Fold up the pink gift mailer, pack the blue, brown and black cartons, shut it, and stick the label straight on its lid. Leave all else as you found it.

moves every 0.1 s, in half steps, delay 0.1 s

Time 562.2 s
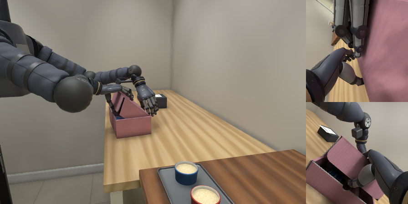C514 R463558477546586524572449546081t517500624i523602626m503591625r488588622l473591609e448526376 L492571486519598507462501592080t515501624i521405625m504406625r487405622l473406607e406536539

R502504501498500506500t499502500i500501500m500494500r500498500
R510496501500500513500t500501500m500499500r500499500
R512494502498500518500t500499500m500501500r500501500l500501500
R506500500495500520500t500497500i500503499m500502500r500503500l500503499
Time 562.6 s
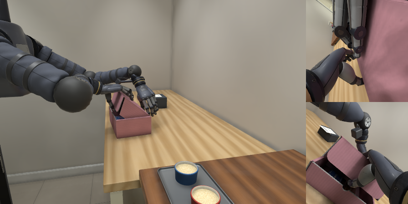C514 R464557477542588524575452546082t517500624i523602625m503592624r488588622l473591609e448524375 L492571486519598507462501592080t515501624i521405625m504406625r487405622l473406607e406536539

R496506499492500518500t500496500i500504498m500503500r500504500l500504498e509480505
R488504498490500516500t499492500i500508496m500509500r500508500l500508496 L497500497
R484500497491500514500t498488498i499510494m501512500r500517499l500508496 L493500496500502500500
R482494496493500515500t497491498i499506497m501512501r500517499 L493502496
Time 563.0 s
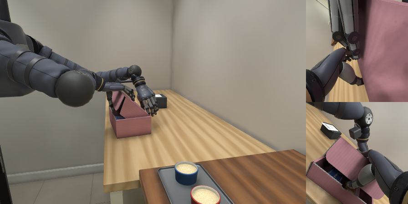C514 R462557476531593519580463548096t518490623i523608623m503601624r487597622l473594607e450521377 L492571485519598507462501592080t515501624i521405625m504406625r487405622l473406607e406536539

R482488496494500513500t497495498i499501500m501508501r500510499l499507497 L495500496
R481482494494500511500i499496503m500501501r501500500l499506497 L495500496t500499501
R481478494495500509500t497501499i499494503m500497500r500497501l499507497 Li500501501
R483474494496500507500t498503500i500494503m500496500r500497501
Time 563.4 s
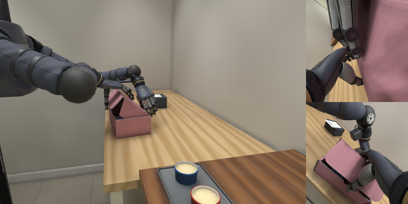C514 R458555475523596514583473549096t515483621i521610622m504610625r488609621l473601604e451518378 L491571485519598507462501593080t515501624i521405625m504406625r487405622l473406607e406537539

R489476496496498507500t499504501 Lt501499500
R494488498t500505502i500499501 Li501501500
Rt500506502
Rt500508502
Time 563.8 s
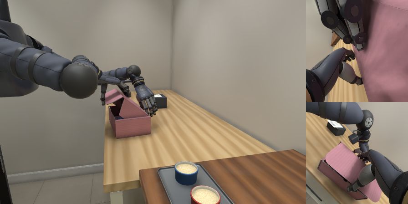C514 R456551474519597512583477551096t514486622i521605624m504607625r488607622l472604602e452516378 L491571485519598507462501593079t514500625i520406626m504406625r487405622l473406607e406537539

R500500500t501504502i500497501m500499500r500494500l500497502
Rt501505501i500493502m500497500l500496503
R498500499t501509502i500490503m500496501 Lt502500500i502501500
R487490495502500494500t500506501i500495501m500498500
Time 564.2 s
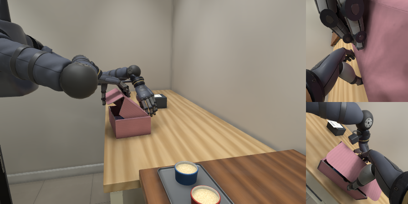C514 R456551474520597512583477550096t515489623i521604625m504605625r488601622l472601604e452516378 L491571485519598507462501593079t514500625i521406625m504406625r487405622l473406607e406537539

R478480490505500491500t500504501
R476468490508500490500t499500500i500498501m500501500 Lt500501500
R484460492508500488500t499505502i500495500m500494500r500495500l500496502e503488499 Li500499500
R496458494506500487500t500498501i500504499m500501500r500504500l500503499e505480498 Li499499500
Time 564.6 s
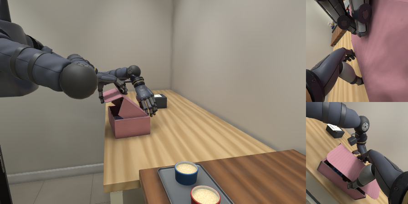C514 R452546472526595517581469549094t514492623i521598627m504604625r488601622l472600605e452516378 L491571485519598507463501593079t516501625i522407625m504406625r487405622l473406607e406537539

R506464494506500489500t501496500i500509498m500504500r500507500l500505497e503482492 Lt499500500
R508478496t501495499
Rt500497499
Rt500498499
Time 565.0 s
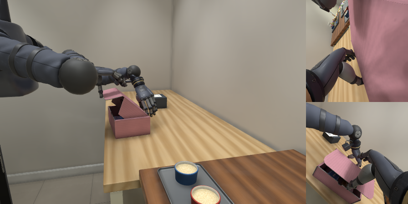C514 R453539472532593520579462548096t516488623i521604625m504606626r488606622l473601604e452513377 L491571485519598507463501593080t515501625i521406625m504406625r487405622l473406607e406537539

R500500500t499500500
Rt500501500
hold
R500500500498500499500
hold
